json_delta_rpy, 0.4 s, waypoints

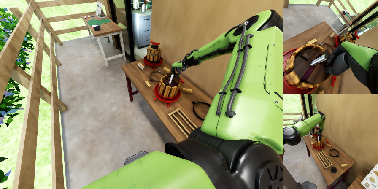R 554 -508 248, -1 -18 -98, 98 20 -5, 12, tips 15 32 124, 23 59 125, 6 58 126, -10 43 56. Base. Head -23 53. Camera 118 -29 753, 56 -24 -79, -39 -92 0

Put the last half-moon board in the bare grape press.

{"arm": {"position": {"x": 0.0, "y": 0.0, "z": -48.0}, "rotation": {"roll": 0.0, "pitch": 0.4, "yaw": -0.5}, "grip": 0.00, "thumb": {"thumb_x": 0.6, "thumb_y": 11.2, "thumb_z": -3.1}, "index": {"index_x": -0.9, "index_y": -6.7, "index_z": -2.2}, "middle": {"middle_x": -0.6, "middle_y": -5.8, "middle_z": -3.1}, "ring": {"ring_x": 0.0, "ring_y": 0.0, "ring_z": -0.1}}, "base": {"forward": 0.1, "left": 0.0, "turn_left": 0.0}, "head": {"pan": 0.9, "tilt": 0.3}}
